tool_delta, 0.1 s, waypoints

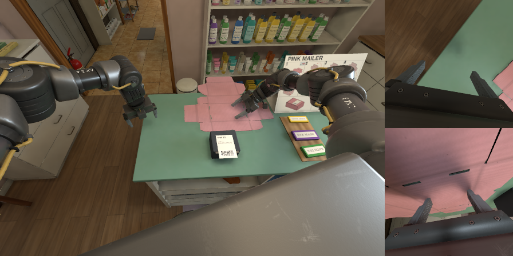R 246 641 585, -64 76 -3, 5 0 -100, 85. L -233 557 452, -9 98 15, 87 0 49, 110. Base. Camera 659, 0 81 59, 100 0 0

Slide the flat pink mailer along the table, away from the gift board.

R478498532499500500501 L501501502500499500500 B500500500
